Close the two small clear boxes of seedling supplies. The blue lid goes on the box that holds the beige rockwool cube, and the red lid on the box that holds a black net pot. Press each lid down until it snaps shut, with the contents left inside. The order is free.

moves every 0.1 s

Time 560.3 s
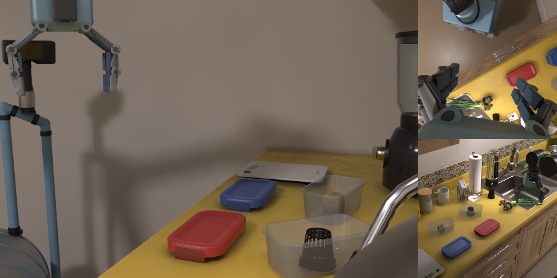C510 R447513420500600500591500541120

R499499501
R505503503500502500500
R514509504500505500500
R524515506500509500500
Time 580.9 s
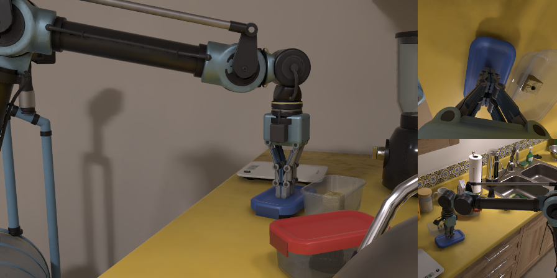C510 R542568477500600500584500445000

R485502511
R484502511
R484502511
R486502511
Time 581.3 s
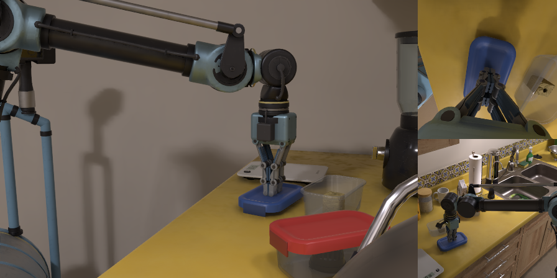C510 R535568482500600499584499445000

R489502508
R492502505
R496499503
R498496502
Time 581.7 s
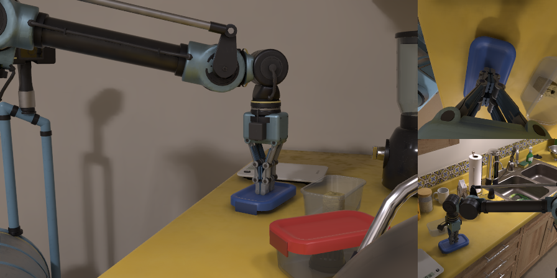C510 R532568484500600500584500445000

R500489501
R500484501
R499488501
hold
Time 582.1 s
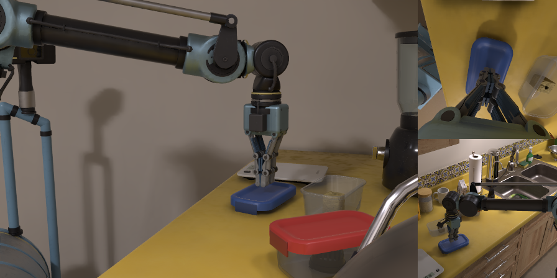C510 R532564484500600500584500445000

hold
hold
R500499501500500500540
R500499501500500500540
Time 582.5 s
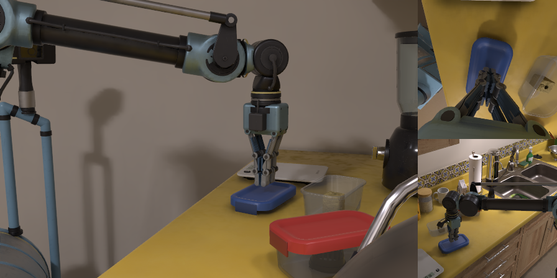C510 R532563484500600500584500445009

R500500501500500500540
R499500501500500500540
R499499501500500500540
R499499501500500500540
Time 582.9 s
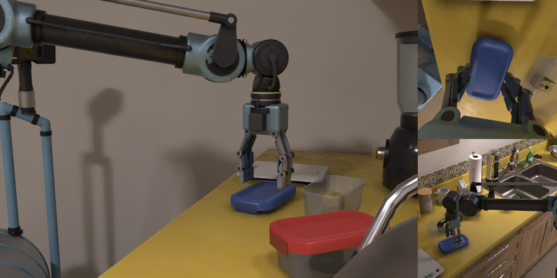C510 R532564484500600500584500445089

R500499501500500500540
R500499501500500500526
hold
hold
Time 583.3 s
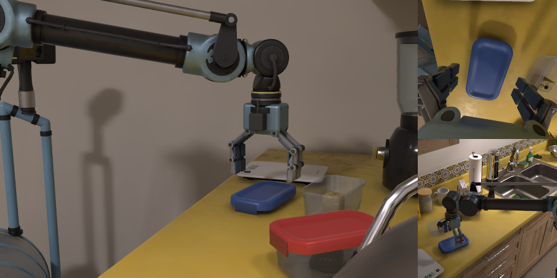C510 R532563484500600500584500445120

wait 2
R499509501499500500500
R499518501
R500521501
R500519501
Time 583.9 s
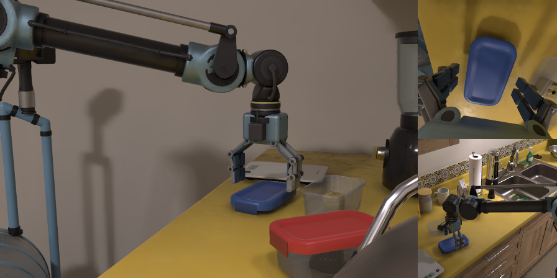C510 R532570484500600499584500445120

R500515501
R499510501
R499505501
hold
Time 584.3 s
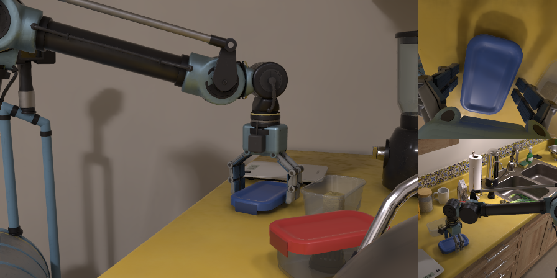C510 R532575484500600499584500445120

hold
R500499501500500500460
R500500501500500500460
R500500501500500500460
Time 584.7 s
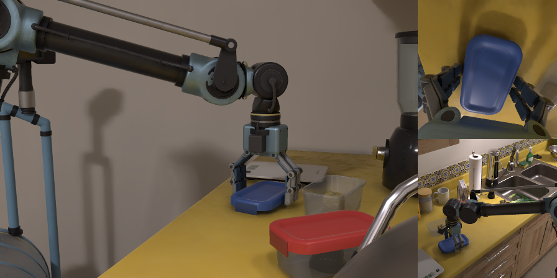C510 R532575484500600499584500445104

R499499501500500500460
R500498501500500500490
R500490501500500500490
R500480501500500499490
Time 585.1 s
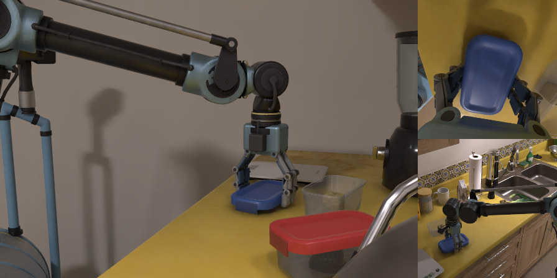C510 R532573484499600500584500445096

R500470501500500498500
R502463500500501497500
R510460495501501496500
R520462489501501495500
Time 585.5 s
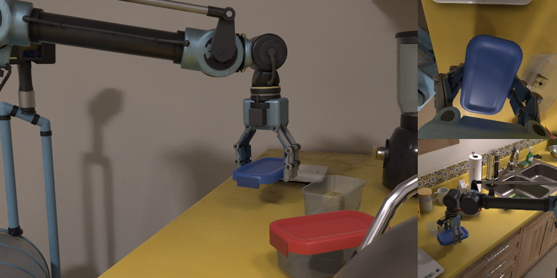C510 R534559483503600500583497444096

R531473481501502494500
R538485477501502494500
R541494474502501494500
R539498476501501494500
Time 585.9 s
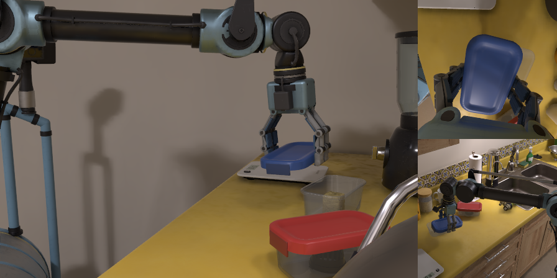C510 R549551473511599503582493443096

R533501479501502495500
R527503484500501496500
R520504488
R512504493
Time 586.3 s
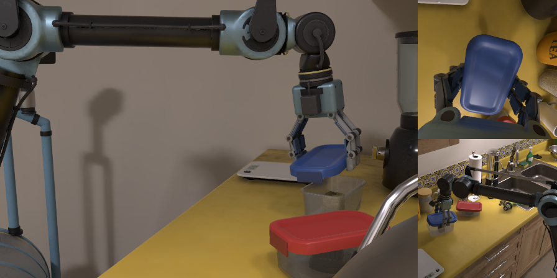C510 R561552466516599503580489442096

R506504497500501499500
R503503499
R501502500
hold
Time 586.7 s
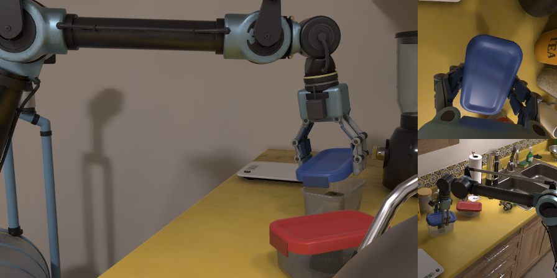C510 R562554464517599503580488441096

hold
hold
R499503501
R499508501501500500500
R499510501
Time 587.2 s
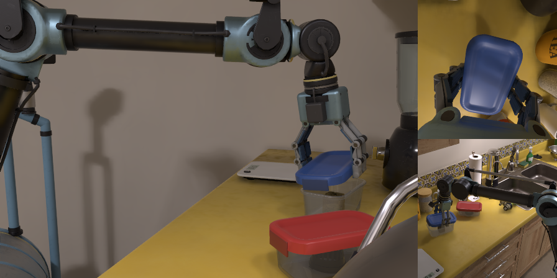C510 R562556464517599504580489441096

R500509501
R500508502
R500507502
R502503502
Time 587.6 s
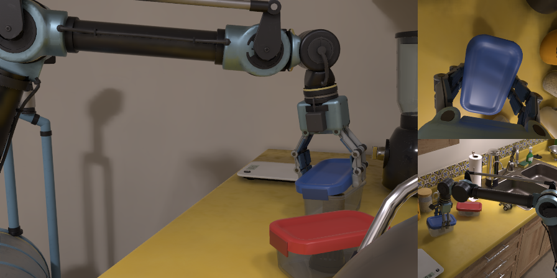C510 R562559464517599504580489441096

R504501502
R505500502499500501500
R505500502
R504501502498500502500
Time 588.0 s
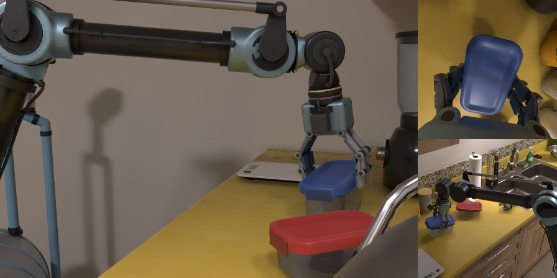C510 R565560465516599503580489441096

R504502502497500503500
R504502502496500504500
R503503502496500504500
R503503502497500505500
